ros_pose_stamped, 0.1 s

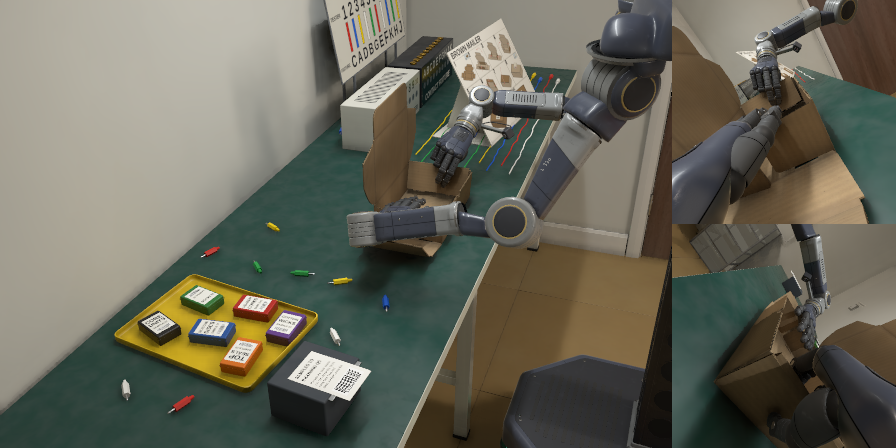R 486 -85 43, 34 32 -88, -11 95 30, 20, tips 16 29 123, 24 65 125, 6 63 123, -10 43 58, -22 40 55. L 477 171 8, -12 -45 -89, -9 89 -44, 28, tips 51 -105 74, 27 -143 97, 5 -153 102, -17 -145 97, -40 -123 85. Base. Camera -8 1482 858, 40 -77 -50, -90 -43 -5
right_pose: {position: {x: 0.4861, y: -0.0850, z: 0.0426}, orientation: {x: -0.029, y: 0.969, z: 0.161, w: 0.182}}
right_gripper: {position: 0.0197}
right_thumb: {thumb_x: 0.0159, thumb_y: 0.0294, thumb_z: 0.1231}
right_index: {index_x: 0.0235, index_y: 0.0648, index_z: 0.1246}
right_middle: {middle_x: 0.0064, middle_y: 0.0633, middle_z: 0.1235}
right_ring: {ring_x: -0.0099, ring_y: 0.0426, ring_z: 0.0585}
right_little: {little_x: -0.0216, little_y: 0.0401, little_z: 0.0552}
left_pose: {position: {x: 0.4773, y: 0.1705, z: 0.0078}, orientation: {x: 0.029, y: -0.971, z: 0.229, w: 0.068}}
left_gripper: {position: 0.0283}
left_thumb: {thumb_x: 0.0508, thumb_y: -0.1049, thumb_z: 0.0741}
left_index: {index_x: 0.0267, index_y: -0.1433, index_z: 0.0967}
left_middle: {middle_x: 0.0045, middle_y: -0.1530, middle_z: 0.1019}
left_ring: {ring_x: -0.0175, ring_y: -0.1450, ring_z: 0.0974}
left_little: {little_x: -0.0401, little_y: -0.1228, little_z: 0.0849}
base: {forward: 0.0000, left: 0.0000, turn_left: 0.000}

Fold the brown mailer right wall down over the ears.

right_pose: {position: {x: 0.4862, y: -0.0828, z: 0.0274}, orientation: {x: -0.024, y: 0.975, z: 0.139, w: 0.173}}
right_gripper: {position: 0.0028}
right_thumb: {thumb_x: 0.0170, thumb_y: 0.0444, thumb_z: 0.1191}
right_index: {index_x: 0.0225, index_y: 0.0578, index_z: 0.1226}
right_middle: {middle_x: 0.0063, middle_y: 0.0590, middle_z: 0.1229}
right_ring: {ring_x: -0.0099, ring_y: 0.0416, ring_z: 0.0604}
right_little: {little_x: -0.0215, little_y: 0.0401, little_z: 0.0546}
left_pose: {position: {x: 0.4758, y: 0.1699, z: 0.0015}, orientation: {x: 0.030, y: -0.971, z: 0.225, w: 0.075}}
left_gripper: {position: 0.0295}
left_thumb: {thumb_x: 0.0521, thumb_y: -0.1035, thumb_z: 0.0758}
left_index: {index_x: 0.0271, index_y: -0.1427, index_z: 0.0971}
left_middle: {middle_x: 0.0046, middle_y: -0.1532, middle_z: 0.1017}
left_ring: {ring_x: -0.0173, ring_y: -0.1449, ring_z: 0.0978}
left_little: {little_x: -0.0410, little_y: -0.1224, little_z: 0.0857}
base: {forward: 0.0000, left: 0.0002, turn_left: 0.000}
